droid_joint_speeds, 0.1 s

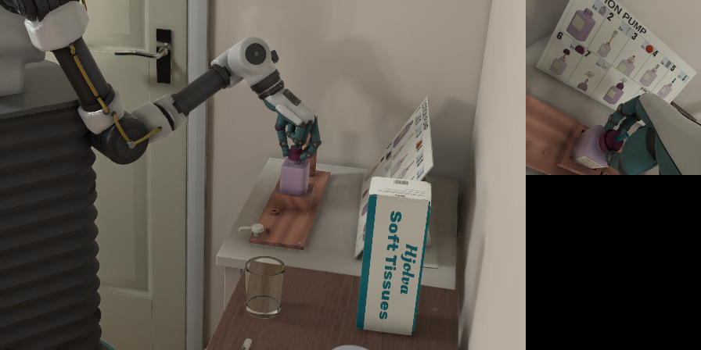R joints 24 -2 96 -31 -91 47, 520 -299 128, 0 0 -100, 59 -81 0, 21, tips 6 28 123, 24 63 125, 1 65 125, -10 43 56, -22 42 51. Torso joints 292. Base. Camera -581 -1589 823, 56 72 -41, 80 -60 4

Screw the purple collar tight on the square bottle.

[0.00, 0.00, 0.00, 0.00, 0.00, 0.00, 0.91, -0.049, -0.121, 0.030, 0.010, 0.057, 0.016, -0.014, 0.071, 0.025, 0.000, 0.000, 0.000, 0.000, 0.000, 0.000, 0.000, 0.000, 0.000, 0.00]
